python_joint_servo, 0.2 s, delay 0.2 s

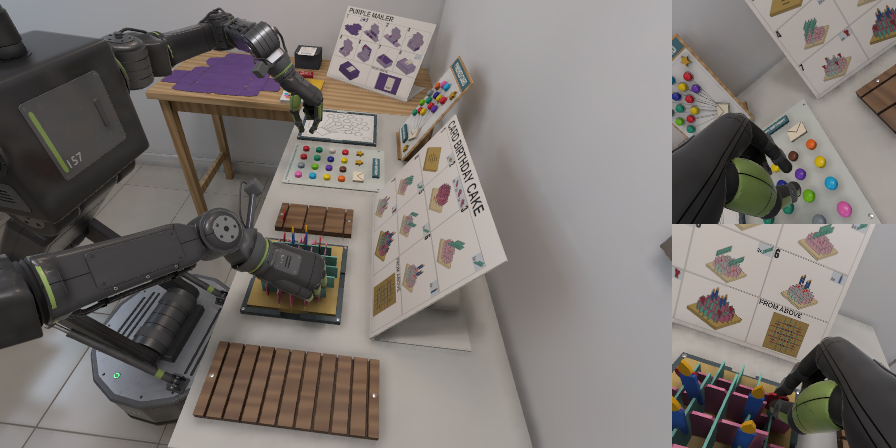R joints 99 39 -114 104 -132 43 -85, 563 -86 78, 9 32 -94, 100 0 9, 0, tips 15 41 125, 16 54 126, 6 44 68, -10 41 61, -22 40 55. L joints 84 80 -73 127 66 -77 56, 433 324 159, -1 -2 -100, -99 -13 1, 3, tips 15 -34 125, 16 -60 125, 7 -44 74, -10 -40 66, -21 -39 59. Torso joints 353. Base. Camera 667 -439 591, -13 70 -70, 97 22 5
right.servo_j([1.730, 0.673, -1.987, 1.808, -2.301, 0.745, -1.490])
right.gripper.move(0.000)
right.move_thumb(0.015, 0.041, 0.125)
right.move_index(0.016, 0.054, 0.126)
right.move_middle(0.006, 0.044, 0.068)
right.move_ring(-0.010, 0.041, 0.061)
right.move_little(-0.022, 0.040, 0.055)
left.servo_j([1.461, 1.388, -1.282, 2.211, 1.148, -1.345, 0.983])
left.gripper.move(0.003)
left.move_thumb(0.015, -0.034, 0.125)
left.move_index(0.016, -0.060, 0.125)
left.move_middle(0.007, -0.044, 0.074)
left.move_ring(-0.010, -0.040, 0.066)
left.move_little(-0.021, -0.039, 0.059)
torso.move(0.353)
base.move(0.000, 0.000, 0.000)

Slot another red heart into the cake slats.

right.servo_j([1.710, 0.673, -1.987, 1.803, -2.326, 0.739, -1.479])
right.move_thumb(0.017, 0.047, 0.123)
right.move_index(0.017, 0.049, 0.124)
right.move_middle(0.006, 0.044, 0.069)
right.move_ring(-0.010, 0.042, 0.060)
right.move_little(-0.021, 0.040, 0.055)
left.move_thumb(0.015, -0.034, 0.124)
left.move_index(0.016, -0.060, 0.126)
left.move_little(-0.022, -0.039, 0.059)
